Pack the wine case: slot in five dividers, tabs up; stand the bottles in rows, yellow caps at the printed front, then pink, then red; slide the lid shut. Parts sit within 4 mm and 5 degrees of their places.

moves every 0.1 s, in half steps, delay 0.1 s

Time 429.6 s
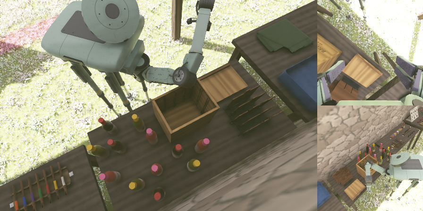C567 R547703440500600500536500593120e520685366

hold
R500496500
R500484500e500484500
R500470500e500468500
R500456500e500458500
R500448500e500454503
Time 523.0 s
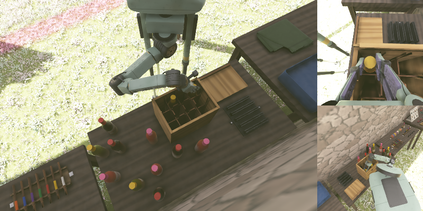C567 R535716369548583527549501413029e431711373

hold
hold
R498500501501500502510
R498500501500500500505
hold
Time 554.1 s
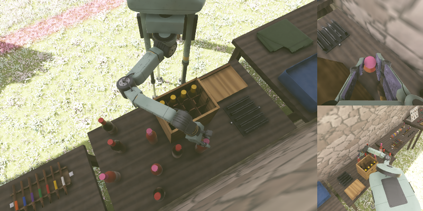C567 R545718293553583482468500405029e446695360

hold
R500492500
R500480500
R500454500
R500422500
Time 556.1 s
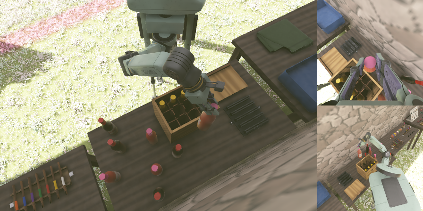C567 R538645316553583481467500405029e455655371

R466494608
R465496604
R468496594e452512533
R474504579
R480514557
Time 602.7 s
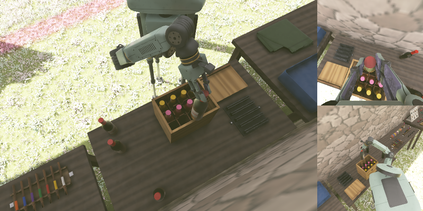C567 R534644327539582459427500431029e448655376

R507522542
R504530525
R503536510
R501536502
R500536497
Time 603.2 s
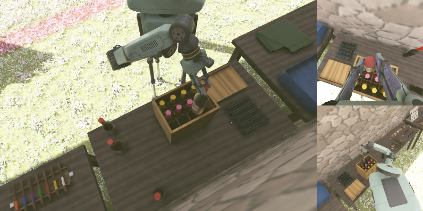C567 R536653333539582459428500431029e443658377

R501538494
R502532493
R502522496
R500510500
R501504502
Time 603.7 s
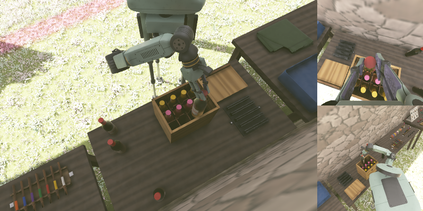C567 R536661332539583459428500431029e441662376

R501500502
hold
R498496501
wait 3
R498502501500502500500
R498512501501502502500
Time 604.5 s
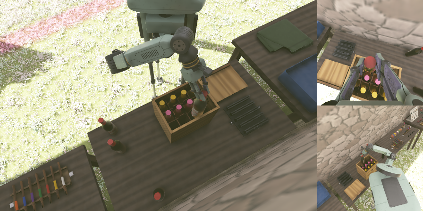C567 R536662332539583459428500431029e441663376

R498518501
R498520501
R498526501
R498534501
R498544501e488530494
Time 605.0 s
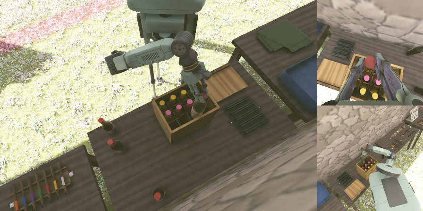C567 R536669332538583459427500432029e438666376

R498556501
R498576501
R498588501
R500592503
R500596503
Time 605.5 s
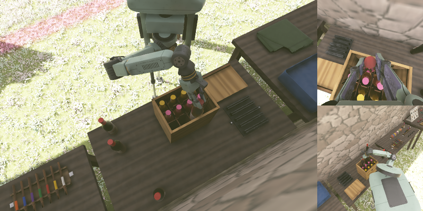C567 R536688332538583459427500432029e433678376

R500594503
R497588502
R498572504
R500554503e493536498
R498534501e498526497
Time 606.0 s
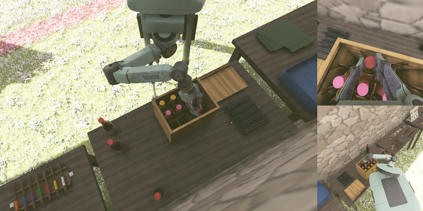C567 R536712332538583459427500432029e429689376

R498518501e499514498
R498506501e497502502
hold
hold
R500498500500500500510
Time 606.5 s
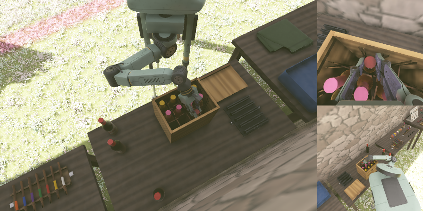C567 R536716332538583459427500432029e428691376

R500498500500500500505
hold
hold
R500500500
R500488500
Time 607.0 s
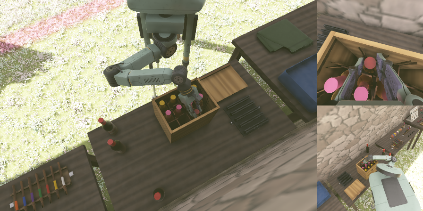C567 R536716332538583459427500432034e429691376

R500472500
R500448500
R496432501
R483438500
R463460498
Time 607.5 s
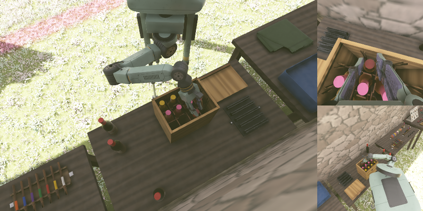C567 R535704332538583459427500432034e429685377

R432480493
R405494494
R392500493
R388502494
R385500494e459552566
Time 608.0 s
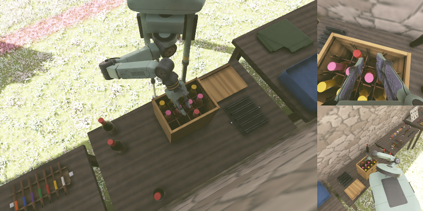C567 R514700331538583459427500432034e418694392

R384500492500498500500
R384502492
R384502492
R387502493501500502500
R387502493
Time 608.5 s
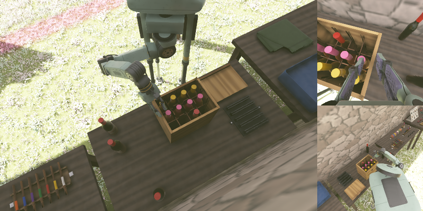C567 R483701329539583460428500431034e410706408

R388502491
R385504494
R388504494500498503500
R387506493e494500529
R388508491500500500500e492486536
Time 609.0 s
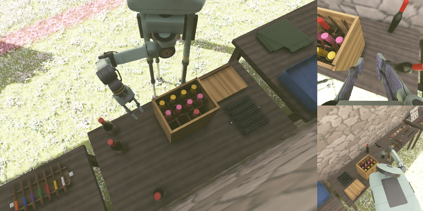C567 R453701327539583460429500430034e408710417

R387508493e494486529
R385508494e497488520
R390508493e496470515
R391512492500500503500e497470512
R396510491
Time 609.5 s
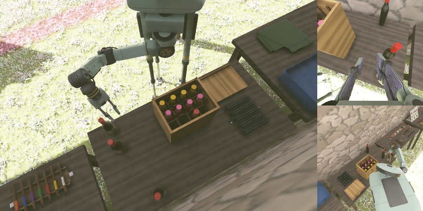C567 R423704325540583461429501430034e407705423

R418510494
R446512495
R473510498
R486508498
R494508499500500500500
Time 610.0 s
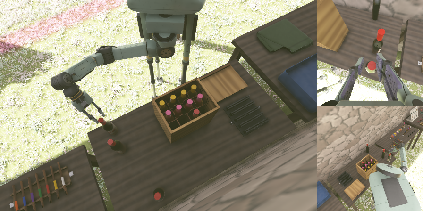C567 R407707324539583461429500429034e407703421

R499506498
hold
hold
R500500500
hold
R499502498500500500508
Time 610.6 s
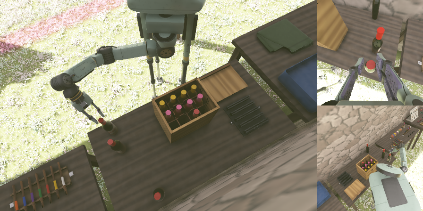C567 R406707324540583461429500429034e407704421

R497510500
R496520501
R497536502
R498548501
R500542500
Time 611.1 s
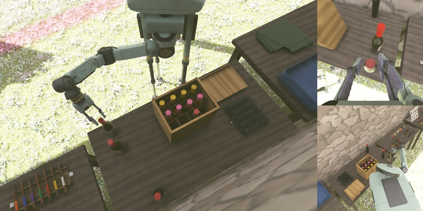C567 R406715324540583461429500429042e407708423

R500528500
R500512500
hold
hold
R500500500500500500460
R500500500500500500460
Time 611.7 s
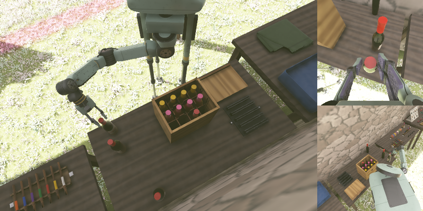C567 R406718324540583460429500429042e407710424

R500500500500500500460
R500500500500500500463
hold
hold
hold
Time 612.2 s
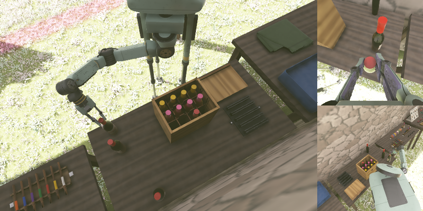C567 R406718324540583460429500429029e407710424

hold
R500498500
R500486500
R502470499
R507436500
R517412502
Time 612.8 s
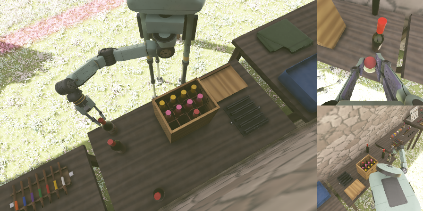C567 R406715324540583461429501429029e407707422

R535396504
R554400502e504428505
R568402501e506428508
R571408504
R574408502
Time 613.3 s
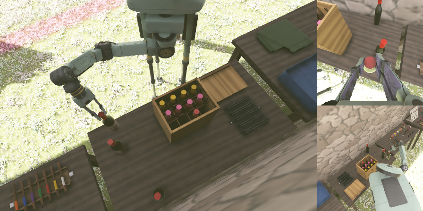C567 R418690324540583461429501430029e409690421

R576406501
R574408502498502501500
R574408502
R574412502
R577416502
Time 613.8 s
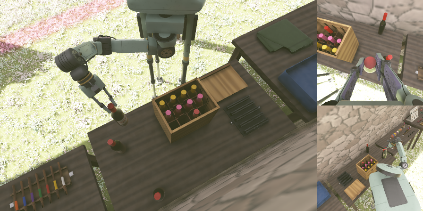C567 R438667325539583461428500430029e413674416

R586420501
R592428503
R597440502497502500500e525464474
R602448503
R606462501
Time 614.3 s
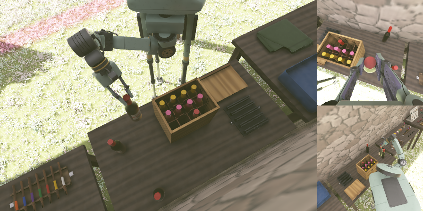C567 R462649325539583460428500431029e421662409

R610470503
R611482504500500500500
R612488503e528480461
R612494503e528496441
R612496503e534504429
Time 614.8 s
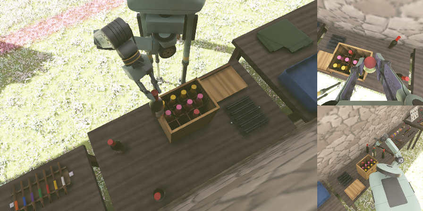C567 R492644325538583460428500431029e428656399

R602498503e538500437
R592498503e538490454
R572504503e530496463
R555514504500502500500e521510462
R533524500e507520472
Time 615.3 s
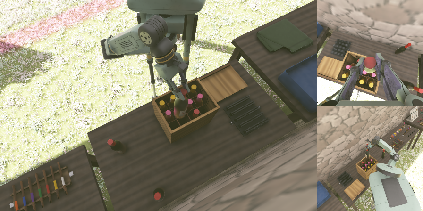C567 R516645326538583460428500431029e437656386

R518532501
R508536501
R503536500
R501536494
R502536493
